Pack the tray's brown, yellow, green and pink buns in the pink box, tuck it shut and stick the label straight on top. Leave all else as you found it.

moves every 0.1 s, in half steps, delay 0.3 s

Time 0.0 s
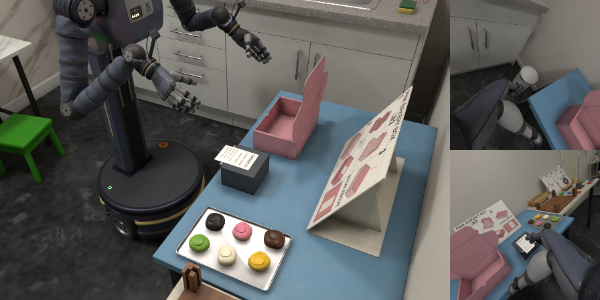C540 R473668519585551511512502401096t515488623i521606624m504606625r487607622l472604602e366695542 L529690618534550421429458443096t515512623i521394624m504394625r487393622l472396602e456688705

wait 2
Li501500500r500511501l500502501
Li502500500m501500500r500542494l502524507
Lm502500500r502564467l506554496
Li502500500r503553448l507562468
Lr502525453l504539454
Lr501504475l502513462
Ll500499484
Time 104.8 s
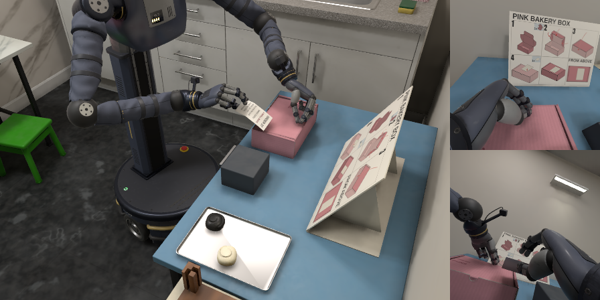C540 R510685528590541485534412468017t515530624i523562625m507563625r490540566l479539560e390673502 L558700524483574435403500525000t516460624i523450625m506453623r490459560l478460555e536667642

hold
hold
hold
Rt501499500
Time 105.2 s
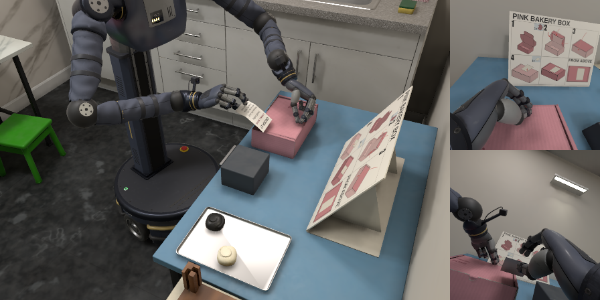C540 R510685528590541485534412468018t515529625i523562625m507563625r490540566l479539560e390673502 L558700524483574435403500525000t516460624i523450625m506453623r490459560l478460555e536667642

Lm500497502
hold
hold
Rt500500499
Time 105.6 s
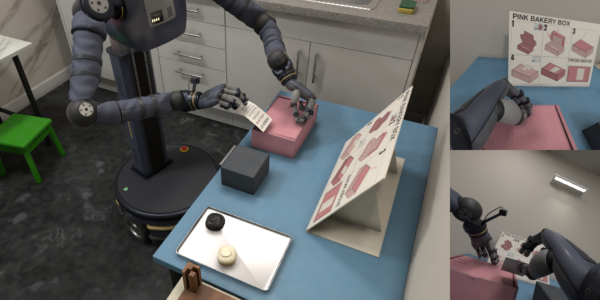C540 R510685528590541485534412468018t515529625i523562625m507563625r490540566l479539560e390673502 L558700524483574435403500525000t516460624i523450625m506453623r490459560l478460555e536667642

hold
hold
Rt499500500
hold
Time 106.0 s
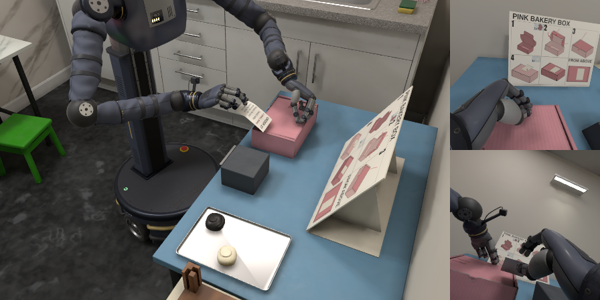C540 R510685528590541485534412468018t516529624i523562625m507563625r490540566l479539560e390673502 L558700524483574435403500525000t516460624i523450625m506453623r490459560l478460555e536667642

hold
hold
hold
Rt500501500
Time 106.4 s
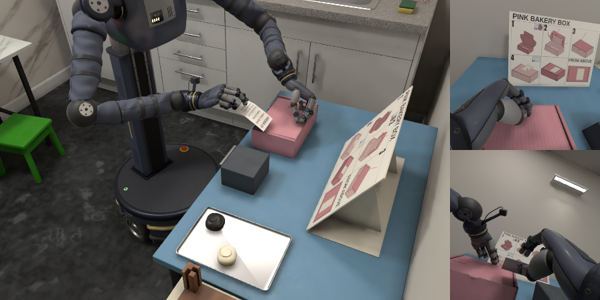C540 R510685528590541485534412468018t515529624i523562625m507563625r490540566l479539560e390673502 L558700524483574435403500525000t516460624i523450625m506453623r490459560l478460555e536667642

hold
R503500499t500499500i500496500m500495500 L502506501
R503494499 L502500501
R504490500i500495500m500494500 L502488505
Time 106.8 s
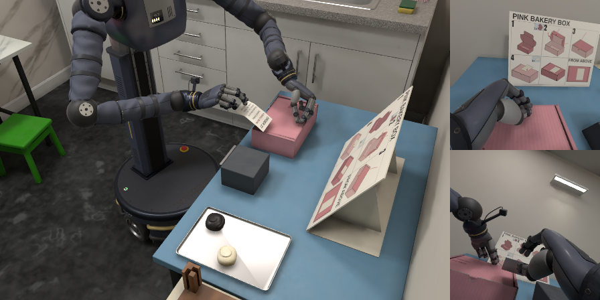C540 R510685528590541485534412468018t515529624i523562625m507563625r490540566l479539560e390673502 L558700524483574435403500525000t516460624i523450625m506453623r490459560l478460555e536667642

R509486504i500495500m500494500 L505472513m500498501
R520482509i500495500m500494500 L508462526
R534482513i500495500m500494500 L514464543500498500500
R546486516t500501500i500499500m500499499 L519468556m500501500
